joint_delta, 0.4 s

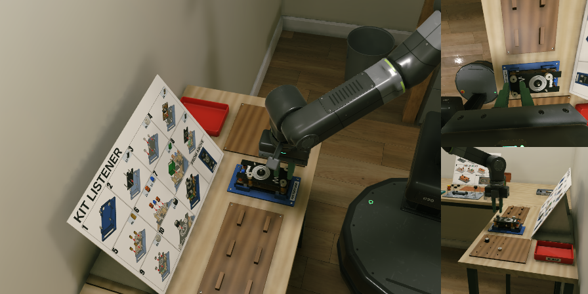R joints 48 35 79 0 66 126, 359 -426 90, 0 0 -100, 11 -99 0, 21. Torso joints 369. Camera 978 -239 995, -55 -31 -78, -41 91 -8

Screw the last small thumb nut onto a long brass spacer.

R550492509501500120505
